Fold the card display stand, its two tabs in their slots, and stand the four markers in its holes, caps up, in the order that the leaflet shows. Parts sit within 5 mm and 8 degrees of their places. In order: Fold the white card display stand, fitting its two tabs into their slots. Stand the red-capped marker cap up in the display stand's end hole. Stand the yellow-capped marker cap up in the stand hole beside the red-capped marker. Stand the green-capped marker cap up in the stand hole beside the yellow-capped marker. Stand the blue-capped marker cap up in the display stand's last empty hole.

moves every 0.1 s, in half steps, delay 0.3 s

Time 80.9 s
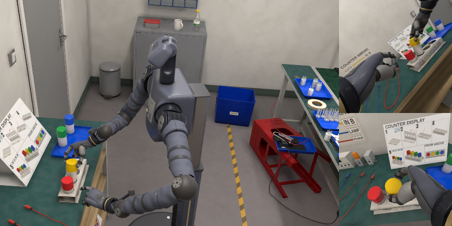C532 R397799597474572436407501538048t515514624i524576625m506577625r490542556l478541551e450792693 L427804541447579532568561460000t533422594i529390621m505460564r490462559l478463554e525732495

R489534478520500491500e479492463
R494532484516500494500
R498520494
Rt502519497i499491499r500501500
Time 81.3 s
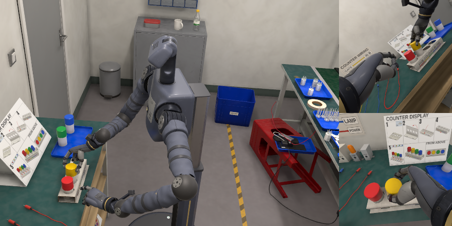C532 R395805595477579442407501538048t515514624i524576625m506577625r490542556l478541551e450792689 L427804541447579531568561460000t533422594i529390621m505460564r490462559l478463554e525732495

hold
hold
R500500500t502514498i499493499m500492498
Rt500505500i500498500m500497500
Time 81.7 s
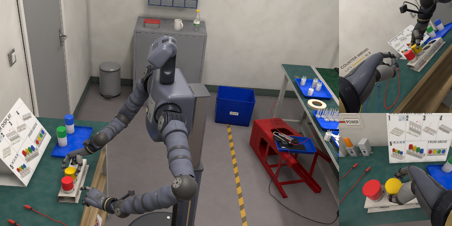C532 R395809594479582447408501538048t515514624i524576625m506577625r490543556l478541551e448791686 L427804541447579531568561460000t533422594i529390621m505460564r490462559l478463554e525732495

Rt500499500i500501500m500501500
Rt500498500i500502500m500502500
Rt500497500i500503500m500504500
Rt500496500i500504500m500504500
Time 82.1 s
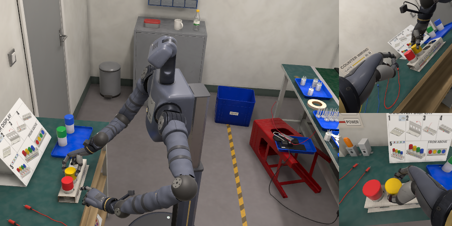C532 R395809593479582447408501538049t515513625i524577626m506577626r490543556l478541551e448791686 L427804541447579532568561460000t533422594i529390621m505460564r490462559l478463554e525732495

Rt500495500i500507500m500506500r500498503l500499501
Rt500498500r500499503l501498505
Rr500498506l500499504
Rr500500504l500499503
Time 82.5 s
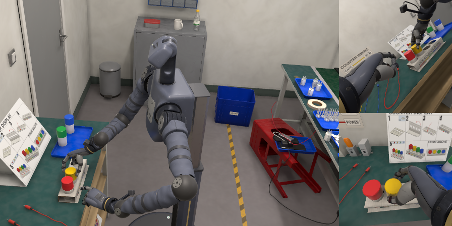C532 R395809594479582446408501538057t515509625i524581626m506582626r490543556l478541551e448791686 L427804541447579531568561460000t533422594i529390621m505460564r490462559l478463554e525732495

R500498500t500501500r500500502l500500502
R500480500r500500502
R498458504t500496500i500504500m500505500r500500502l501500502
R491446528t500495500i500505500r500500502
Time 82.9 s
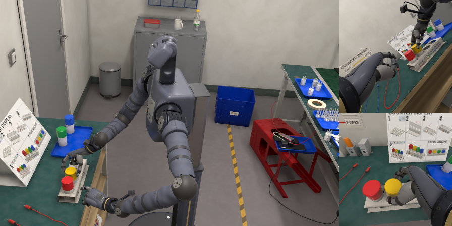C532 R395809594479582447408501538063t515508625i524585626m506585626r490541562l478540556e448791686 L427804541447579532568561460000t533422595i529390621m505460564r490462559l478463554e525732495

R482448557r500500502l500500502e479486543
R471466589l500500502e484484578
R461486613e499482604
R459498623r500499501e511478614
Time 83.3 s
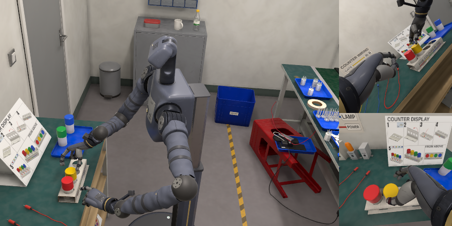C532 R394800597479582447408501538070t515504625i524589626m506589626r490541564l479539558e446790686 L427804541447579532568561460000t533422595i529390621m505460564r490462559l478463554e525732495

R459498621e515472616
R461498619500498502500e519464613
R459498621e523454611
R459498621e525446605
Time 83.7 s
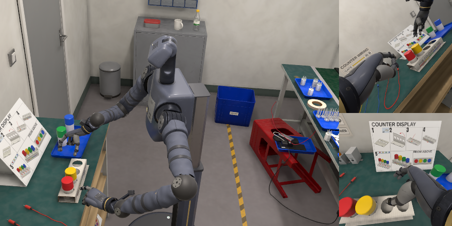C532 R386797621479582446408501538072t515503625i524590626m506590626r490540566l478539560e445786706 L427804541447579532568561460000t533422594i529390621m505460564r490462559l478463554e525732495

R459498621e527440597
R459498621e529434591
R461498621e530430583
R463498613e528430571
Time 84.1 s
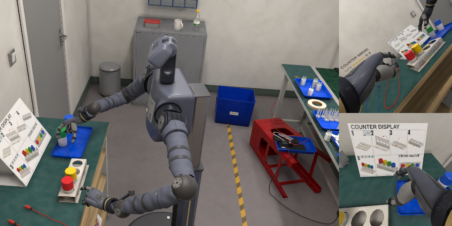C532 R377797647479582446407500537072t515503625i524590626m506590626r490540566l478539560e450776730 L427804541447579532568561460000t533422595i529390621m505460564r490462559l478463554e525732495

R465498603498500502500
R472498581
R482498557
R491500528
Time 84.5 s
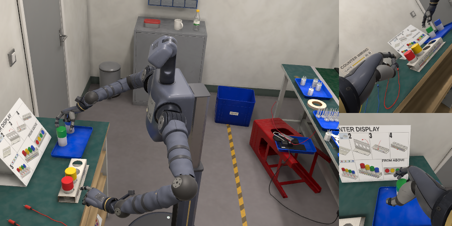C532 R369797672479581446407500537072t515503625i524590626m506590626r490540566l478539560e456762748 L427804541447579532568561460000t533422594i529390621m505460564r490462559l478463554e525732495

hold
R500500500
hold
R500502498
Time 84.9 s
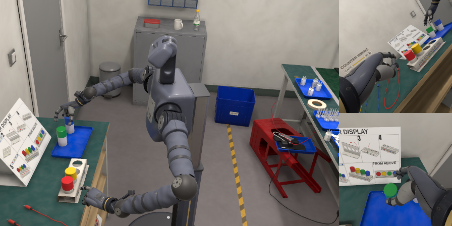C532 R365796683478581445407500537072t515503625i524590626m506590626r490540566l478539560e459753754 L427804541447579531568561460000t533422594i529390621m505460564r490462559l478463554e525732495

R498516496
R496532492
R496540490
R494542490t500504500i500497500m500496500
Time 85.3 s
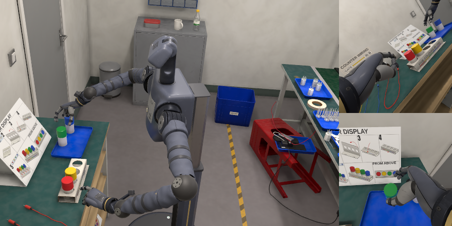C532 R365797683478581446407500537072t515503625i524590626m506590626r490540566l478539560e459754754 L427804541447579531568561460000t533422594i529390621m505460564r490462559l478463554e525732495

R494540490i500496500m500495500
R496536490t500504500i500496500m500495500
R498522494t500504500i500496500m500495500
Rt500504500i500496500m500495500
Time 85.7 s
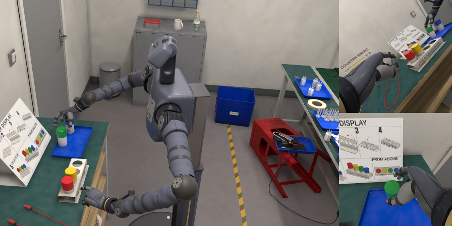C532 R364805680478581445407500537068t515505625i524589626m506588626r490540566l478539560e459759751 L427804541447579531568561460000t533422594i529390621m505460564r490462559l478463554e525732495

Rt500504500i500496500m500495500
Rt500504500i500496500m500494500
Rt500504500i500495500m500494500
Rt500504500i500495500m500494500
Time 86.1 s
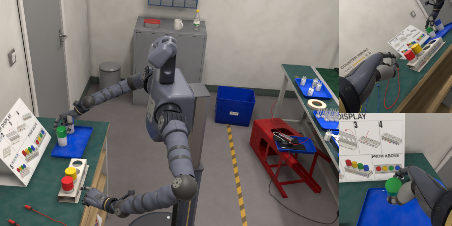C532 R363809679478581446407500537058t515510625i524583626m506581626r490540566l478539560e459763748 L427804541447579531568561460000t533422595i529390621m505460564r490462559l478463554e525732495

Rt500499500i500495500m500500499
Ri500494500
Rt500503500i500499500m500497499
Rt500512499i499497499m500493499r500500498l501500498
